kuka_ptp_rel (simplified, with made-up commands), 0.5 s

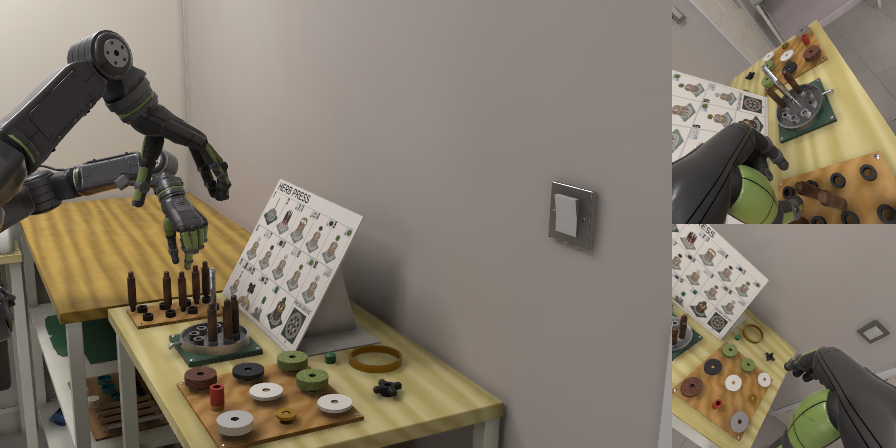R joints 14 127 33 99 -56 89 -153, 321 -330 370, 0 0 -100, 100 0 0, 96, tips 15 -12 123, 21 106 124, 4 106 125, -13 107 122, -28 104 102. L joints 100 47 -84 86 119 -75 -40, 500 161 116, 0 0 -100, -17 98 0, 19, tips 15 -23 124, 15 -71 126, 6 -43 74, -10 -40 66, -22 -38 60. Torso joints 290. Base. Camera -76 -1425 614, 50 83 -24, 86 -52 0

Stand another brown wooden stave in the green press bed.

L: PTP_REL {A1 -2.53, A2 0.43, A3 -0.01, A4 0.63, A5 -0.61, A6 1.66, A7 -1.39}
L: GRIP(9.1)
L: SET_thumb({thumb_x 0.2, thumb_y -6.1, thumb_z 0.0})
L: SET_index({index_x 0.1, index_y 8.5, index_z 0.1})
